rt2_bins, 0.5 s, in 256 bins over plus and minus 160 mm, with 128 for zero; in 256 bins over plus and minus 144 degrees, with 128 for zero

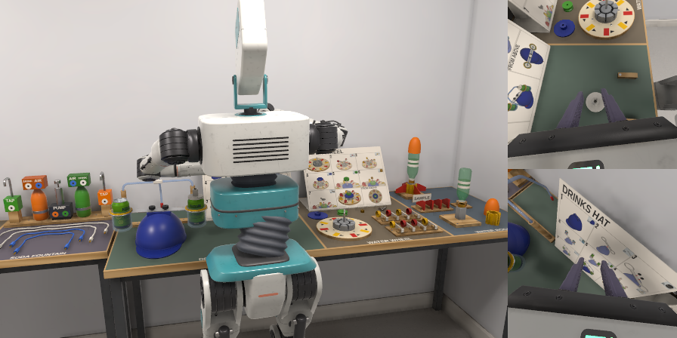R 548 -96 256, 36 21 -91, 51 -86 0, 42. L 324 -95 81, 7 -50 -86, -99 -15 0, 44. Base. Camera -1192 276 693, 94 -21 -26, -22 -97 -1

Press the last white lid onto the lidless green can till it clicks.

0 128 128 128 128 128 128 172 126 131 117 127 128 128 168 128 128 128
